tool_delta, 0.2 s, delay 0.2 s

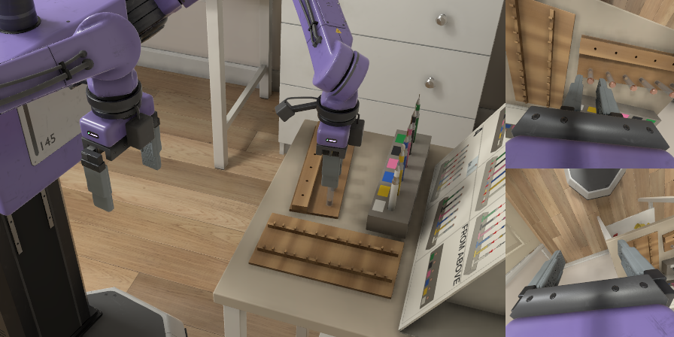R -178 620 745, 0 100 0, 52 0 85, 94. L 135 777 946, 0 100 0, 25 0 97, 26. Base. Camera 856, 0 63 78, 100 1 0

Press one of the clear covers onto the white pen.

R499499500 L500502501500500500500 B500500500
